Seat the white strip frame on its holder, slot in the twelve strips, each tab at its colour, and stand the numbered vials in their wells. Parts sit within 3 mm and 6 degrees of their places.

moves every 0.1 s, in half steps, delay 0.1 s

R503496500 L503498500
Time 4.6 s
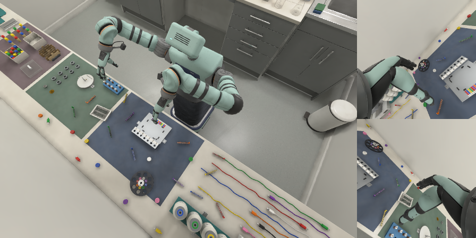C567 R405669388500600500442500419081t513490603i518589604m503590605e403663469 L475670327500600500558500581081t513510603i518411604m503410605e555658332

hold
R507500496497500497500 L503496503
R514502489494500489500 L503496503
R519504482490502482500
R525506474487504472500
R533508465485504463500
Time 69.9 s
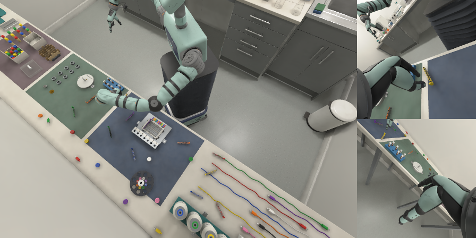C567 R379706519500600500438500422061t513490603i513589603m505537562e446680585 L396735387500600501493501400007t513475605i513446606m505464562e463697354

hold
hold
hold
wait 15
L503506497
L505518496
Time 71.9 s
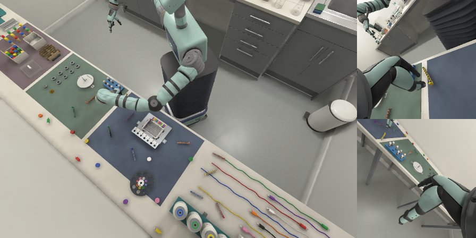C567 R379706519500600500438500422061t513490603i513589603m505537562e446680585 L396736387500600500493500400007t513475605i513446606m505464562e463697354

L503534497
L503546497
L504542499
L503530500
L503514500
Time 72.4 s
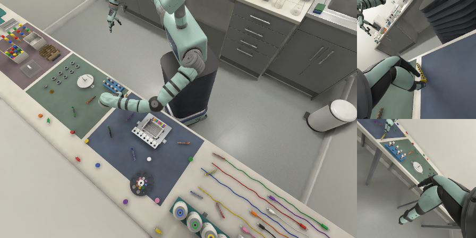C567 R379706519500600500438500422061t513490603i513589603m505537562e446680585 L396745387500600500493500400007t513475605i513446606m505464562e463702356

hold
hold
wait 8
Lt500496500i500503500
Lt500493500i501506500
Li501506500
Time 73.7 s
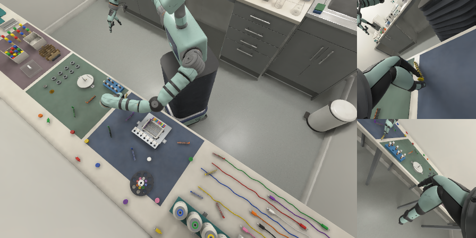C567 R379706519500600500438500422061t513490603i513589603m505537562e446680585 L396748387500600500493500400006t513474605i513447606m505464562e463703357

Lt500493500i501506500
Lt500493499i501506499
Lt500496499
Lt500494498i500506498m500500499
L502490499t501493498i501506498m500500497
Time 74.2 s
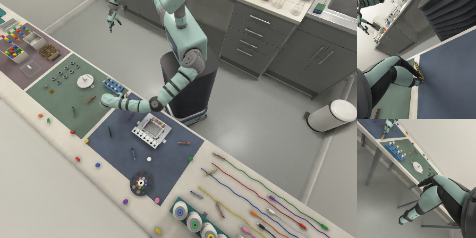C567 R379706519500600500438500422061t513490603i513589603m505537562e446680585 L396748387500600500493500400000t513467605i514453606m505464562e463703357

L502482499i501507498
L504468499t501493498m500500497
L504454499m500500497
L503458500
L503472500
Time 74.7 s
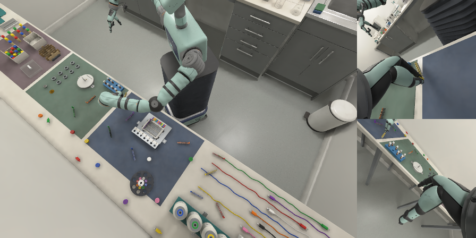C567 R379706519500600500438500422061t513490603i513589603m505537562e446680585 L396741387500600500493500400000t513466605i514454606m505463558e463700355

L503484500
hold
hold
hold
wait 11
L503488500502494499500
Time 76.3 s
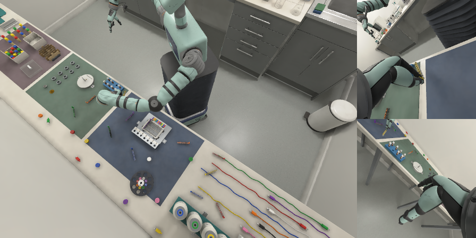C567 R379706519500600500438500422061t513490603i513589603m505537562e446680585 L396738387500600500493500400000t513466605i514454606m505463557e463698354

L501478502503488500500
L500470510503480500500
L501466520504472499500
L501472520506476501500
L500482516504484502500
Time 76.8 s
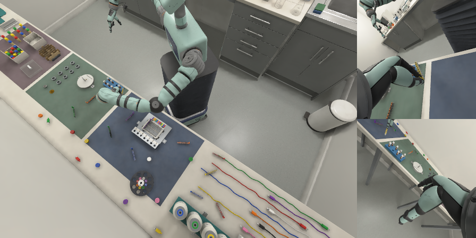C567 R379706519500600500438500422061t513490603i513589603m505537562e446680585 L395732390501600502508502400000t513466605i514454606m505463557e465697352

hold
L501496502
hold
hold
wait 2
B500500502
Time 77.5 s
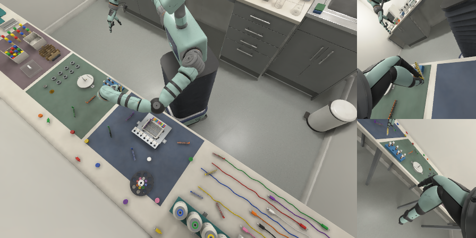C567 R379706519500600500438500422061t513490603i513589603m505537562e446680585 L395730392500600504515504401000t513466605i514454606m505463557e466697351

B501498508
B502496517
B502494525
B503493533
B504491542
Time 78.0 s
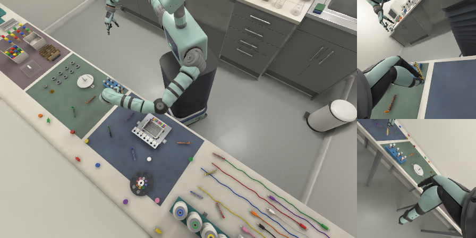C567 R375706512500600500443500418061t513490603i513589603m505537562e439680583 L398730386499600504521504402000t513466605i514454606m505463557e470697350

B505489549
B505488555
B506487561
B507486567
B507485571
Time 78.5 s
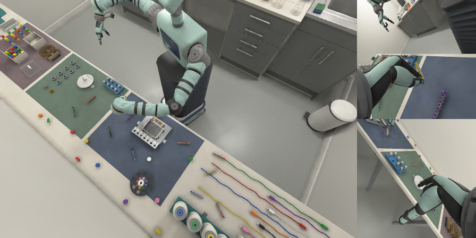C567 R362706488500600500461500408061t513490603i513589603m505537562e412680571 L411730369499600503541504409000t513466605i514454606m505463557e488697349

B507484574
B508483577
B509483579
B508483580
B508483580
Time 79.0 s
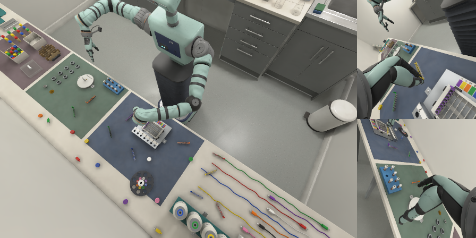C567 R354706450500600500490500401061t513490603i513589603m505537562e378680544 L435730351498600503566504425000t513466605i514454606m505463557e514697354

B508483579
B508484577
B508484575
B507485571
B507486566
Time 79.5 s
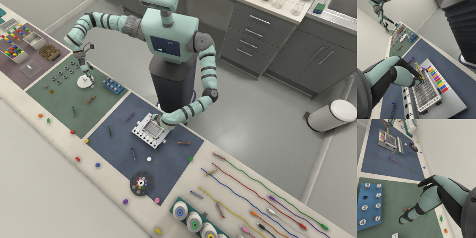C567 R357706410500600500520500402061t513490603i513589603m505537562e352679507 L464730340497600502585504448000t513466605i514454606m505463557e539697366

B506487562
B505488556
B505489549
B504491541
B503493534
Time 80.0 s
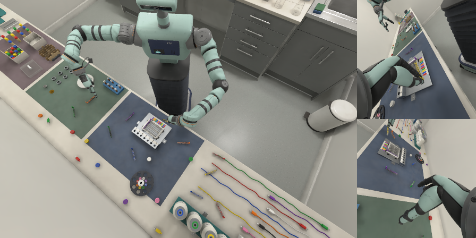C567 R367706383500600500540500409061t513490603i513589603m505537562e340680475 L487730338496600501594504467000t513466605i514454606m505463557e555697381

B503495526
B502496518
B501498509
hold
hold
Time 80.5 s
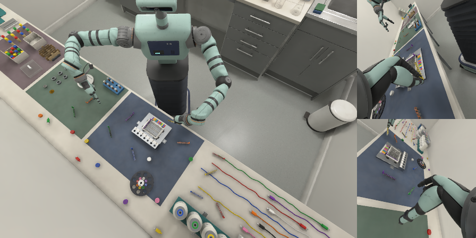C567 R371706374500600500547500412061t513490603i513589603m505537562e338680461 L495730338496600501597504474000t513466605i514454606m505463557e560697387

hold
hold
hold
hold
hold
L498494504500496500500
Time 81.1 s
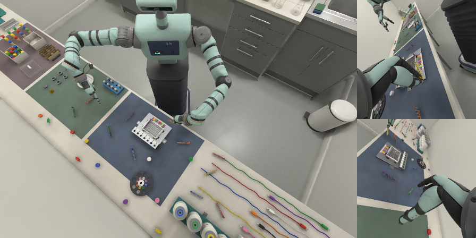C567 R371706374500600500547500412061t513490603i513589603m505537562e338680462 L494730338496600501597504474000t513466605i514454606m505463557e560697387

L489490506500490503500
L476490509501480504500
L466490512501472504500
L459492513501468504500
L457496514501466504500
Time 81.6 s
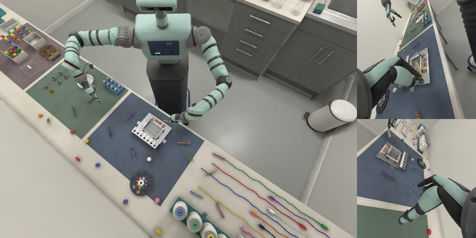C567 R371706374500600500547500412061t513490603i513589603m505537562e338680462 L488729340494600501599506492000t513466605i514454606m505463557e561698388

L456496516499466506500
L456496516498466507500
L457498514499466506500
L457498514499466506500
L455496514498466507500
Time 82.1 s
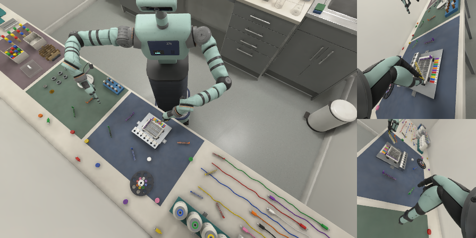C567 R371706374500600500547500412061t513490603i513589603m505537562e338680462 L475729343490599498596510525000t513466605i514454606m505463557e562700389

L453498515498466507500
L454498517498466507500
L456498516497466505500
L456500516498466504500
L456504516498466504500
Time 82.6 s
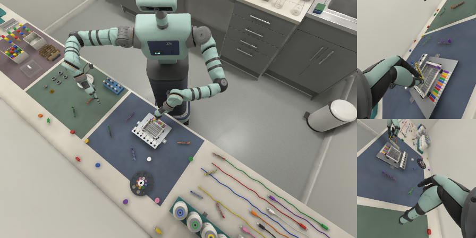C567 R371706374500600500547500412061t513490603i513589603m505537562e338680462 L462729347486599492583516554000t513466605i514454606m505463557e557702387

L457510514497466505500
L461516512497466505500
L466524512495466504500
L475532510495466504500
L488532507495474504500
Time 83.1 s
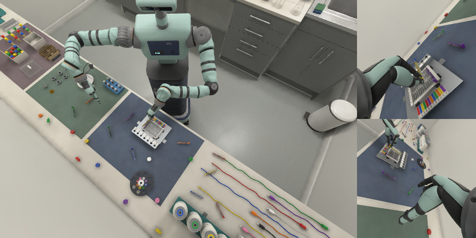C567 R371706374500600500547500412061t513490603i513589603m505537562e338679461 L450734350486598485560521577000t513466605i514454606m505463557e544710387

L497528505497484503500
L500516503498492501500
L501504502
hold
hold
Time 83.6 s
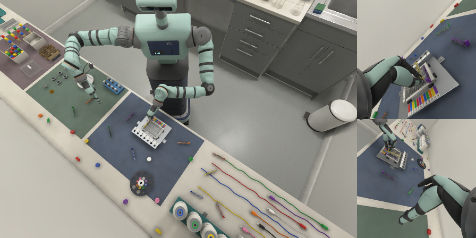C567 R371706374500600500547500412061t513490603i513589603m505537562e338679461 L449740350486597482551523583000t513466605i514454606m505463557e540716390

hold
hold
hold
L504496502
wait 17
L503498503498498501500
L503500503497498503500
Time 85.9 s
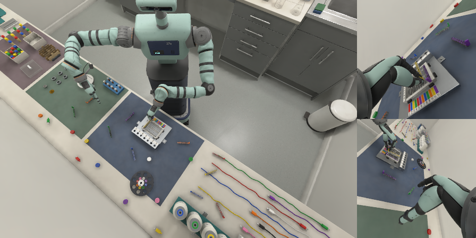C567 R371706374500600500547500412061t513490603i513589603m505537562e338679461 L449740350486597481551523583000t513466605i514454606m505463557e540716390

L503506503493500504500
L501510504493500504500
L498512504495500504500
L497512505495500504500
L501510504
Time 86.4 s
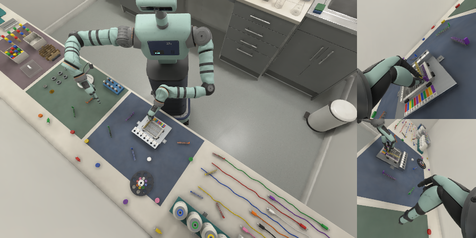C567 R371706374500600500547500412061t513490603i513589603m505537562e338679461 L449743351483596477550529582000t513466605i514454606m505463557e541719392

L507508502
L508504504502500499500
L505498506506500498500
L501496504511500494500
L500496500514500489500
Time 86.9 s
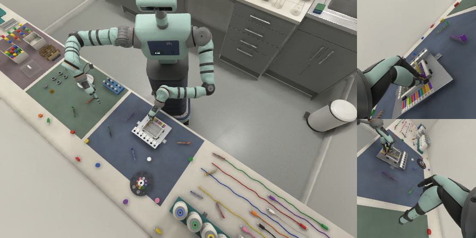C567 R371706374500600500547500412061t513490603i513589603m505537562e338679461 L449745351484596479550526582000t513466605i514454606m505463557e542720393

L497494497518500485500
L496494495521500485500
L496496495520500486500
L497496497517500489500
L499494498511500494500
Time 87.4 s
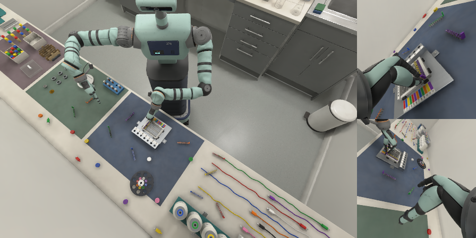C567 R371706374500600500547500412061t513490603i513589603m505537562e338679461 L449745350497600496552505585000t513466605i514454606m505463557e535714389

hold
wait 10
Lt501497499i501504499m500500499
L503496503t500499500i500501500m500500499
Lt500501500i500499500m500500501
Lt500501500i500498500m500500501
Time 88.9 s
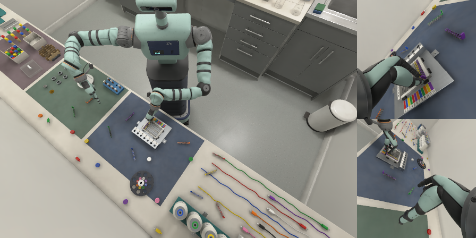C567 R371706374500600500547500412061t513490603i513589603m505537562e338679461 L448744350499600499552501585000t513467605i514453606m505463556e533713388

L501496502t500502500
Lt500503500i499497500
Lt500508499i499493499m500500502
Li499495499
Lt500505499
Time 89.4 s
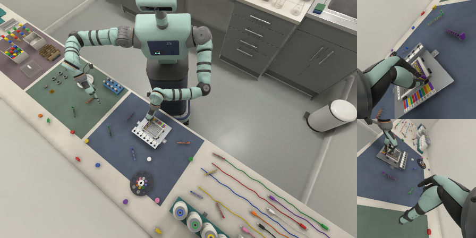C567 R371706374500600500547500412061t513490603i513589603m505537562e338679461 L448744350499600499552501585001t513471605i513450606m505463558e533713388

Lt500502500m500500502
hold
Lm500500502
Lm500500502
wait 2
R492496506500506500500t500507501i500490502 L501484502
R481496508500512500500t500513501i500485502 L503466500502500499500
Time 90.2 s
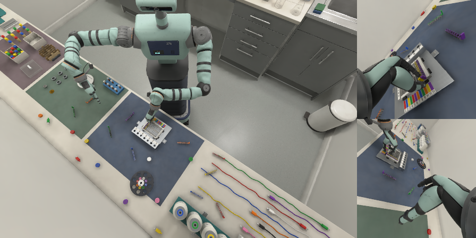C567 R371706374500600500547500412061t513490603i513589603m505537562e338679461 L448744350499600499552501585008t513476605i513446605m506464562e533713388

R465498514500520500500t500515501i500483501 L504442502
R447498518500530500500t500512500i500487500 L505420503
R441496520500534500500t500512500i500488500 L511404504
R440496521500536503500t500513500i500488500 L518398506
R438496520500536503500t500512500i500488500 L533400509
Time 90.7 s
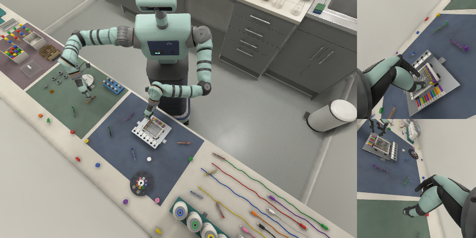C567 R360706378501600500526500404032t513508605i513568605m505537562e338684468 L450727350500600500552500585008t513476605i513446605m506464562e533704384

R438496520501536502500t500509500i500490500 L550408510500498500500
R438498520501536502500t500509500i500495500 L570432512
R438502520501536502500t500500499 L588456515
R443512519498536501500t500504499i500493499m500500498 L599478519
R449526516498536501500t500503500i500498500m500500499 L605492520
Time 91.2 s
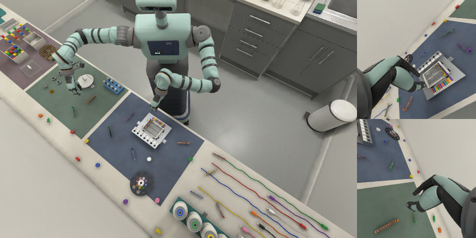C567 R342707383501600500492500400012t513522605i513555605m505537562e339686476 L465706353499600499551501586008t513476605i513446605m506464562e546692381

R457540514501536502500t500503500i500498499 L605498520
R466550512501538502500t500500501i500502500m500500501 L605500520502498499500
R474556509500536503500t500501500e506522508 L605500520e586508551
R482558507498536501500e505524503 L605500520e585510559
R489560506500536500500 L606500519e583504566
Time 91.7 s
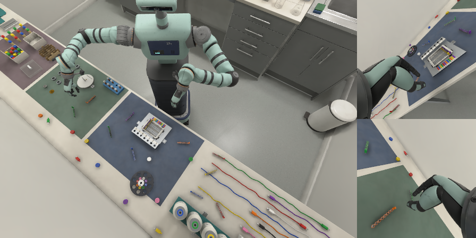C567 R330719386500600500458500409009t513523605i513553605m505537562e341691480 L493705358499600499551501586008t513476605i513446605m506464562e572693392

R495560504501534502500 L607500520e580502574
R500548503500528503500 L606500521e572500581
R501534502498522501500 L605500520502498499500e566498586
R500518503500512500500 L605500520e558498589
L607500520e551500593
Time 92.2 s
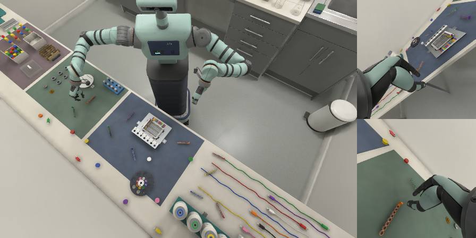C567 R328734387500600500433500426008t513524604i513553605m505537562e341695479 L522705363499600499550501586008t513476605i513446605m506464562e594694413

R501498502 L606500519e541502591
L606500519e532506585
R501496502 L606502519e521512579
L605502520e513518569
L602500520e507520559
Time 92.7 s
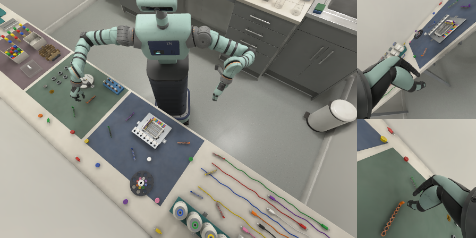C567 R328735387500600500432500426008t513524604i513553605m505537562e341695479 L550705367499600499550501586008t513476605i513446605m506464562e604696438

L593500519e504518549
L571500514500498497500e501510530
L546500509e500506516
L522500505
hold
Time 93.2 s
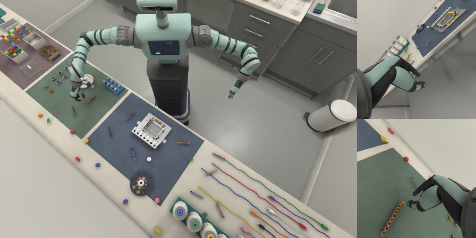C567 R328735387500600500432500426008t513524604i513553605m505537562e341695479 L572705371500600499550501587008t513476605i513446605m506464562e605700449

L501498502
hold
hold
hold
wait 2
R500506503
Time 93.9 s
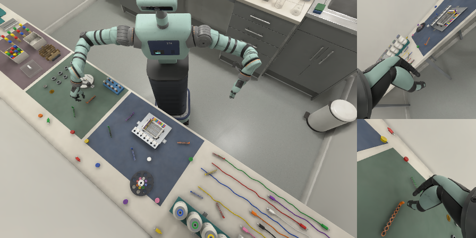C567 R328735387500600500432500426008t513524604i513553605m505537562e341695479 L573706371500600500550500587008t513476605i513446605m506464562e605700449

R501520504500502500500
R503536503
R501546502
R500540503
R501528502
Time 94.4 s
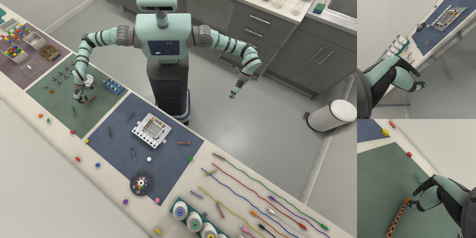C567 R328744387500600500432500427008t513524604i513553605m505537562e342699479 L573706371500600500550500587008t513476605i513446605m506464562e605700449

R501514502
R500504503
hold
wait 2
Rt500505500i500497500
hold
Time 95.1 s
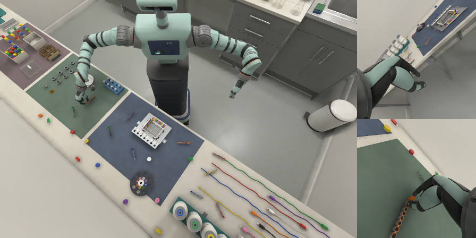C567 R328748387500600500432500427008t513524604i513553605m505537562e343701479 L573706371500600500550500587008t513476605i513446605m506464562e605700449

Ri500496500
Rt499504500i500496500
Rt499504500i500496500
Rt500504500i501496500
Rt500504500i500496500
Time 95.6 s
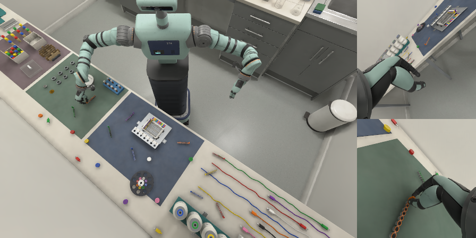C567 R328748387500600500432500427000t513531604i513548605m505537562e343701479 L573706371500600500550500587008t513476605i513446605m506464562e605700449

Rt500505500i500496500
Rt500503499i500497499
Rt501504498i501495498m500500497
hold
R501496502t501507498i501493498
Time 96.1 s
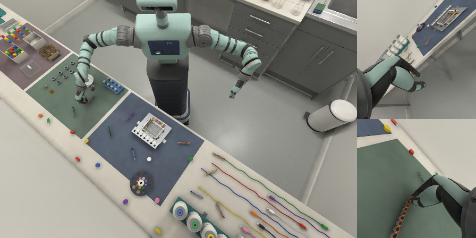C567 R328748387500600500432500427000t513533605i514546606m505537562e343701479 L573706371500600500550500587008t513476605i513446605m506464562e605700449

R501492502m500500497
R500484500
R498474501
R500460503i501493498m500500498
R503456503
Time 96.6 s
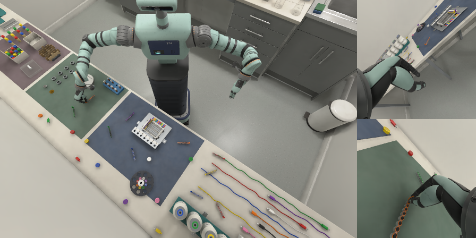C567 R328745387500600500432500427000t513533605i514545606m505537557e343700479 L573706371500600500550500587008t513476605i513446605m506464562e605700449

R501464502
R498478501
hold
hold
hold
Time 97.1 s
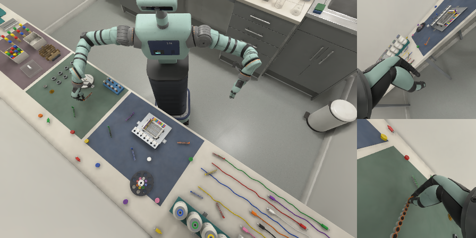C567 R328738387500600500432500427000t513533605i514545606m505537556e342696479 L573706371500600500550500587008t513476605i513446605m506464562e605700449

R501488502500496500500
R506478501500488500500
R514470499500478500500
R525464495500472500500
R536468491502466499500
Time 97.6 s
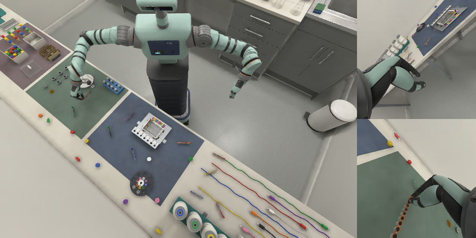C567 R331733386500600500441500419000t513533605i514545606m505537556e341694480 L573706371500600500550500587008t513476605i513446605m506464562e605700449

R547476487502464499500
R550482485502464499500
R551488486502464499500
R551494486502464499500
R551496486502464499500
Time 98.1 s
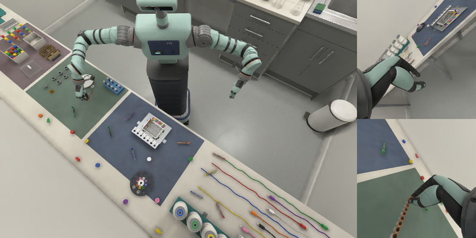C567 R344728382500600502472502404000t513533605i514545606m505537556e340691477 L573706371500600500550500587008t513476605i513446605m506464562e605700449

R554498487500464497500
R553498485499464498500e498506478
R553496485500464500500e497502474
R551496486502464499500e497500471
R551498486502464499500
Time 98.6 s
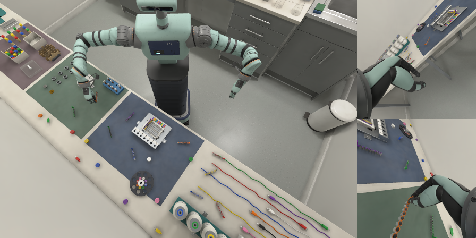C567 R358728378499600503507503400000t513533605i514545606m505537556e339691471 L573706371500600500550500587008t513476605i513446605m506464562e605700449

R551498486500464500500
R553496485500464500500
R553496485503464500500
R552496488503464500500
R552496488500464500500
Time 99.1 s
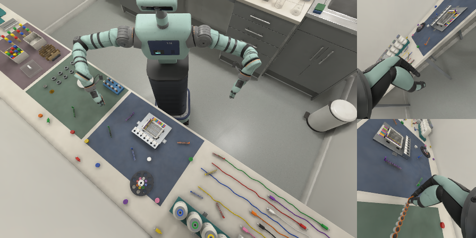C567 R373728373497600504541505409000t513533605i514545606m505537556e338689461 L573706371500600500550500587008t513476605i513446605m506464562e605700449

R553498485500464500500
R553498485500464500500e508520450
R551496486502464499500e510526450
R551496486502464499500
R551496486500464500500
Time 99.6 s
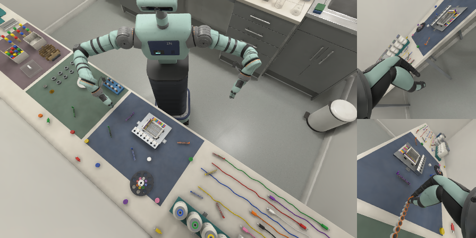C567 R387728368495600504569506428000t513533605i514545606m505537556e340692448 L573706371500600500550500587008t513476605i513446605m506464562e605700449

R554498487500464500500
R554498487500464500500
R551496486501464502500
R551496486501464502500
R551496486500464500500
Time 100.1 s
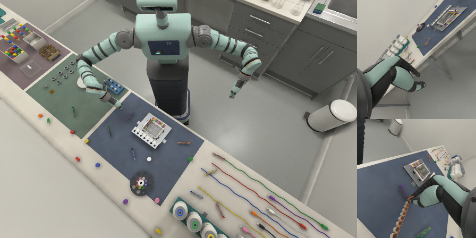C567 R402728364492600503590508457000t513533605i514545606m505537556e345697432 L573706371500600500550500587008t513476605i513446605m506464562e605700449

R551498486498464501500
R552498488498464501500
R552496488500464500500
R551496486500466500500
R551498486498466501500
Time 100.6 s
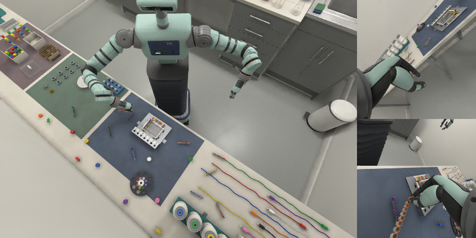C567 R417728359491600500599509491000t513533605i514545606m505537556e354700417 L573706371500600500550500587008t513476605i513446605m506464562e605700449

R551496486498464501500
R551496486498464501500e553508448
R551498486498464501500
R552498488498464501500
R549496488498466501500
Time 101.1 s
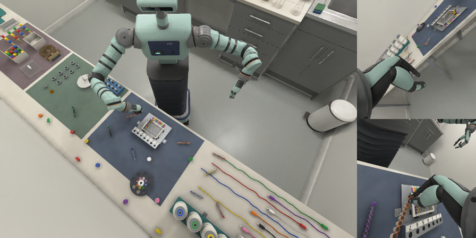C567 R431728354490599496596511526000t513533605i514545606m505537556e368702402 L573706371500600500550500587008t513476605i513446605m506464562e605700449

R549498488498466501500
R549502488498464501500
R549508488498464501500
R547516487498464501500
R539526491498464501500
